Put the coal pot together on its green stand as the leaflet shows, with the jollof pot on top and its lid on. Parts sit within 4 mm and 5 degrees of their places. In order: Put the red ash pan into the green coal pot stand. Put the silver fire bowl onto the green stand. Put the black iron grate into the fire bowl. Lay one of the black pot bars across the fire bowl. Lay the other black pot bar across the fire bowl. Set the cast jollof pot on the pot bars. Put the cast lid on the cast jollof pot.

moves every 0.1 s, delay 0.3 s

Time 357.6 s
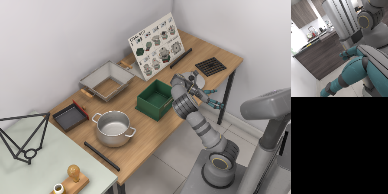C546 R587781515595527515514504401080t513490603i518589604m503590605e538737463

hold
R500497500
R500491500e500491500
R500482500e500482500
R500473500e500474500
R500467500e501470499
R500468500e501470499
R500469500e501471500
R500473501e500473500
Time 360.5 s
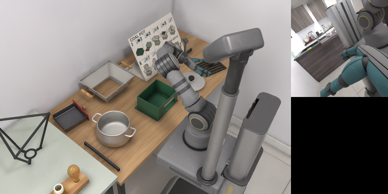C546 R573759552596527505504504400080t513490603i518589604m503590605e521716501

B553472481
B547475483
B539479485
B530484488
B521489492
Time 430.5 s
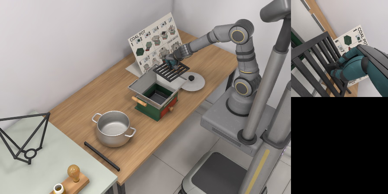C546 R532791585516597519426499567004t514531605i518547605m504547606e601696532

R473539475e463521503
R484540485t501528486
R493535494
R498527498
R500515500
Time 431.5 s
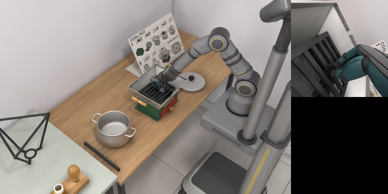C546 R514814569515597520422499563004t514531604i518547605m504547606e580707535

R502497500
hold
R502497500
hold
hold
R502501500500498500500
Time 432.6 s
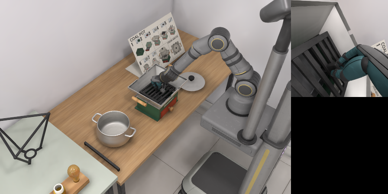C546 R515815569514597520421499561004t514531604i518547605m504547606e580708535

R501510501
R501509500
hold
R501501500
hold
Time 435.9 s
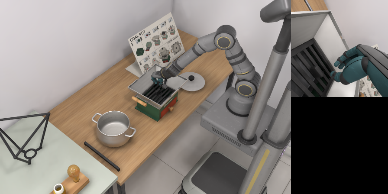C546 R516803568513597522419498558012t514529603i518551604m504556605e585703532

R501490501500501499500
hold
R500499501
hold
hold
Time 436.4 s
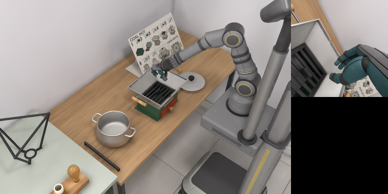C546 R516791568515596523419498559020t513523604i518556605m504556605e592698530

B502497500
B509488500
B519476500
B528465500
B534457499
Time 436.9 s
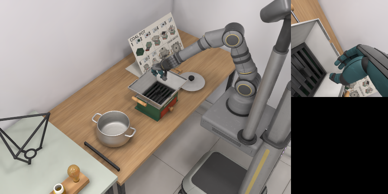C546 R516791568515596523419498559020t513523604i518556605m504556605e592698530

B536453499
B535455500
B531461500
B523471500
B513483500
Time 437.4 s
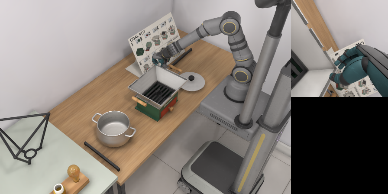C546 R517791594515596523420499559020t513523604i518556605m504556605e594698553

hold
hold
hold
hold
hold
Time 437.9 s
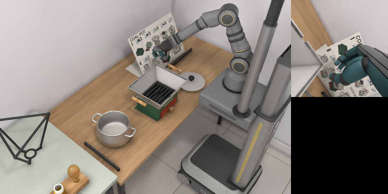C546 R518791608515596523419499559020t513523604i518556605m504556605e594698569

R507507511
R514514522501500499500
R522523536501501499500
R526528543501501499500
R529531548501501499500
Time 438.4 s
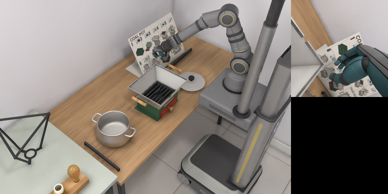C546 R519792609515596523420498559020t513523604i518556605m504556605e594698569

R531532550501501498500
R532532550502501498500
R531532550
R531532550502501499500
R531533550502501499500
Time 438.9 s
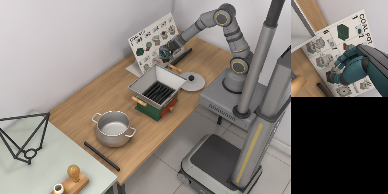C546 R530805627518595524420499560020t513523604i518556605m504556605e592701575

R531532551502501499500
R531532550502501499500
R531531550502501498500
R530531550e516530540
R529530548502501499500e517531538
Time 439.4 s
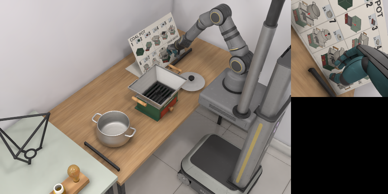C546 R543818649520594527421499562020t513523604i518556605m504556605e590709589

R528528545502501499500e518531534
R523523537e514527526
R518518529501501499500e511521518
R510510517
R505505508
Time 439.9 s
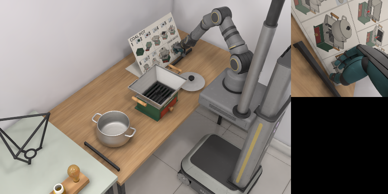C546 R556831669523593528422500563020t513523604i518556605m504556605e596722605

hold
hold
hold
R500508501
R501516503
R502523504
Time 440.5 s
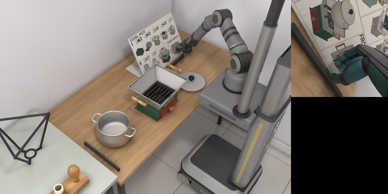C546 R559835675523593529423500564020t513523604i518556605m504556605e599727610

R502524504
R501523503
R501520502501499500500
R501514502
hold
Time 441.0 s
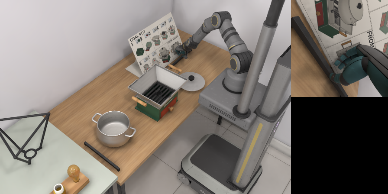C546 R560841676523593529423500564020t513523604i518556605m504556605e599733613

R500502501500500500500
R500500500
hold
hold
Rt500504500i500496500m500495500
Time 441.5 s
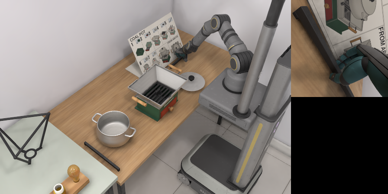C546 R560847677523593530422499563020t513523604i518556605m504556605e600738615

hold
Rt500504500i500495500m500495500
Rt500503500i500495500m500495500
Rt500503500i500495500m500495500
Rt500502500i500495500m500499500
Rt500503499i500498499m500499499
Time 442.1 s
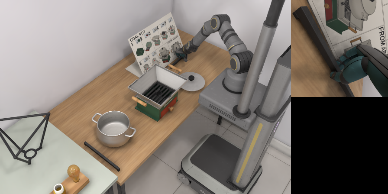C546 R560847677523593529422500563013t513527604i518552605m504552605e599738615

Rt501509497i499495497m500497498
Rt501515495i499491496m500495497
Rm500494497
Rt501514495i500490497m500494498
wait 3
R500490500
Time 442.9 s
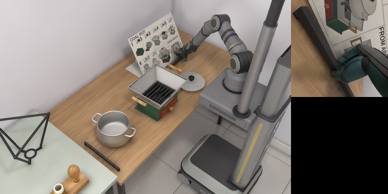C546 R560847677523593529422500563007t513529604i518548605m503549605e599738615

R500480500
R500466501
R500456500
R501446500
R501441500
R500437500
R500437500
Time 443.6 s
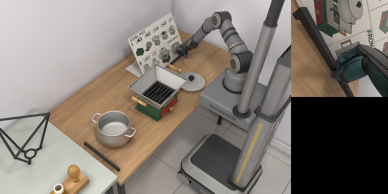C546 R560838677523593529422499563007t513529604i518548605m503549605e599730612

R500437499
R500439499
R500445500
R500452500
R501463500
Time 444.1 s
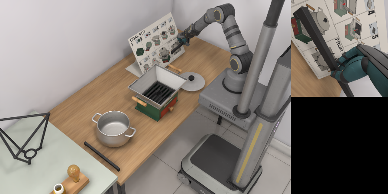C546 R560813677523593530422499563007t513529604i518548605m503549605e598714600

R501472500
R501483501
hold
hold
hold
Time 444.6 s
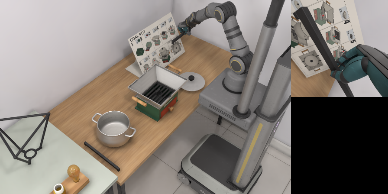C546 R560795676523593529422499563007t513529604i518548605m503549605e596706588

hold
B499502500
B496509500
B491520500
B486531500
B481540500
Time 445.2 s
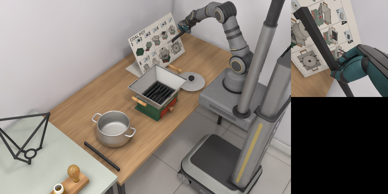C546 R560793677523593529422500563007t513529604i518548605m503549605e595705587

B477547500
R500498498 B475554500
B473559500
B471563500
B470564501
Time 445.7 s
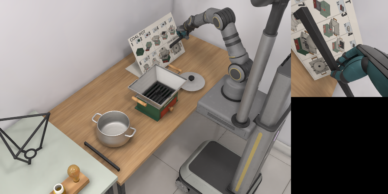C546 R555793659523593529422500563007t513529604i518548605m503549605e590705570

B471563501
B472559500
B474555500
B477548500
B481540500
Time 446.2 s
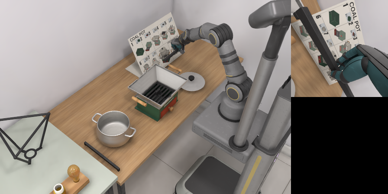C546 R545793625523593530422500563007t513529604i518548605m503549605e581705536

B486531500
B491521500
B495510500
hold
hold
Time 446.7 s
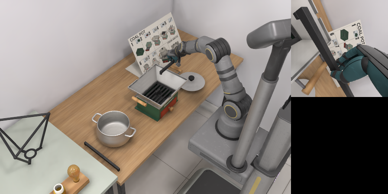C546 R538793600523593530422499563007t513529604i518548605m503549605e574705512

hold
hold
hold
hold
R499500498500496500500
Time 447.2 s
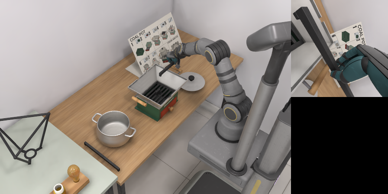C546 R538793598523593529422500563007t513529604i518548605m503549605e573705509

R498500496500492500500
R497501494500487500500
R496501493500484500500
R494502491500480500500
R493501490500478500500
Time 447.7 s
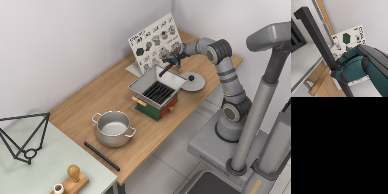C546 R537793597522593531419500559007t513529604i518548605m503549605e575705510

R493501490500477500500
R493501490500476500500
R493502490500476501500
R493502490499476501500i499490495
R493502489499476501500
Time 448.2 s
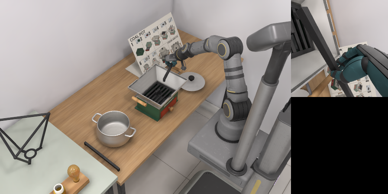C546 R534795593513592536405500532007t513529604i518548605m503549605e587705516

R493502489500476500500
R493502489500476500500
R494502490500477500500
R494503490500477500500
R494502490500476500500
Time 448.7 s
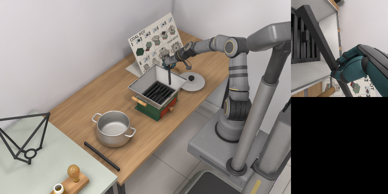C546 R531796589499593538400500498007t513529604i518548605m503549605e596708522

R494503490500476500500
R494502489499476500500
R494503490500476500500
R494502490500477500500
R493503490500477500500
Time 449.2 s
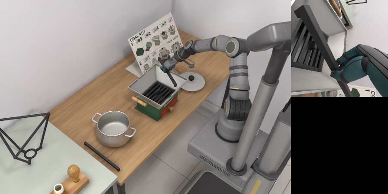C546 R528797585486592536407500463007t513529604i518548605m503549605e599713526

R493502490500477500500
R494502491500479500500
R495501492500482500500
R497501494500486500500
R498500496500489500500
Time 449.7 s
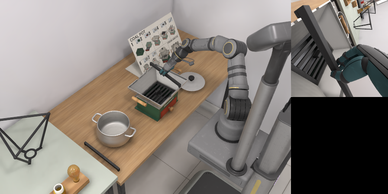C546 R525799580475592529425500434007t513529604i518548605m503549605e598719531

R498500497
hold
R500499499
hold
hold
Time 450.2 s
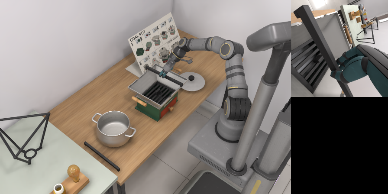C546 R523800578470592524438500422007t513529604i518548605m503549605e596723533

Rt500514495i499491497m501494497
hold
R500498499
hold
hold
hold
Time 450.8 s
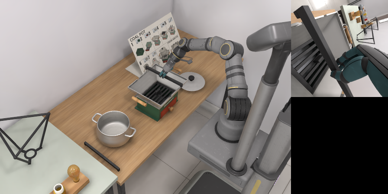C546 R523800578470592524438500422007t513529604i518548605m504549605e596723534

R499501498
R497502497499499500500
R496504496498499500500
R497503496498499500500
R498502497
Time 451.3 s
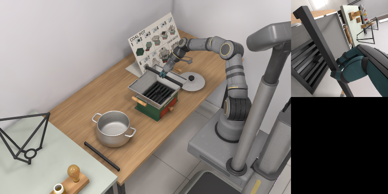C546 R523800578470592524438500422007t513529604i518548605m504549605e596723533

hold
hold
hold
R500501500500500501500
R500504500501500502500
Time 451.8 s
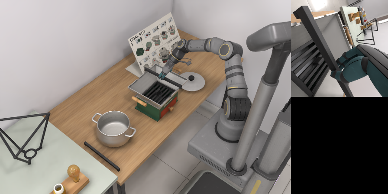C546 R522801576470593521439498421007t513529604i518548605m504549605e595724534

R500507500
R501508500
R501509499
R501509499
hold
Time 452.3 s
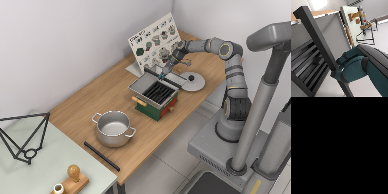C546 R521803576468592522439498421007t513529604i518548605m504549605e595725535

R500502500
hold
hold
R500500500t500507498i499495499m500497499
Rt500499500i500499500m500499500
Ri500501500m500501500
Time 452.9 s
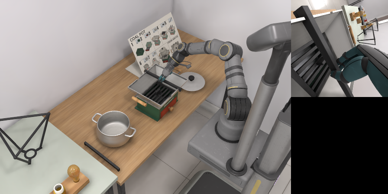C546 R522806576468592522439498421008t513528604i518549605m504549606e596726535

Rt500499500i500502500m500502500
Rt500499500i500502500m500503500
Rt500498500i500503500m500503500
Rt500492500i500508500m500508500
Rt500493500i500508500
Rm499506500
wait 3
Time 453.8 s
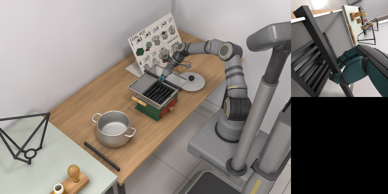C546 R522806576468592522439498421023t513521604i518557605m504557606e596726535

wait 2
R501486497t500501500i500499500m500499500
R500473491t500506499i500496499m500497499
R489469476501500501500t500502500i500497500m500497500
R476476461502500502500t500503500i500498500m500498500e496472481
R464488450t501508498i500495499m500497499
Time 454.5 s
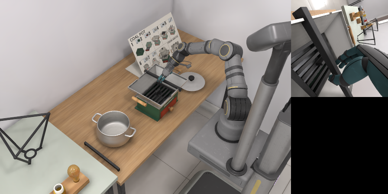C546 R522804576468592522439498421027t513520604i518559605m503559606e596726535

R459495445502500502500t500501500i500499500m500499500
R457500444502500502500t500498501i500501500
R457501444502500502500
R457502444502500502500
R457502443501500502500
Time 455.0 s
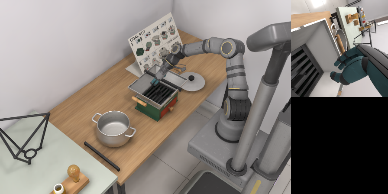C546 R510797558466591525438499421017t513526603i518554605m503556605e594715528

R457502443501500503500
R457502443501501503500
R457503444502501502500
R457503444502501502500
R457503444502500502500
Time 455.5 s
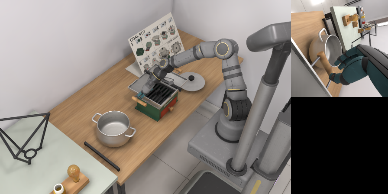C546 R492798534464589527438499421021t513523605i518556605m503556605e586712524

R457503444502500502500
R457503444502500502500
R457504444502500502500
R458507445502500503500
R459513446502501503500
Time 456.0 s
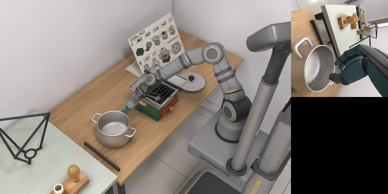C546 R473799510462588530437500422021t513523605i518556605m503556605e572713518

R461522449502501503500
R463532452502501503500
R468544459503501504500
R473553466503501504500
R479558474503501504500
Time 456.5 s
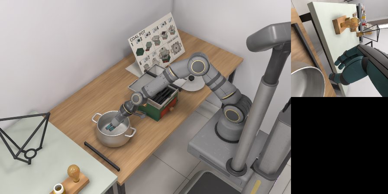C546 R455805487460585533437500423021t513523605i518556605m503556605e554717504

R484559481503500503500e476554496
R489551488503500503500e483549500
R493540493e489539500
R496524497501501502500
hold
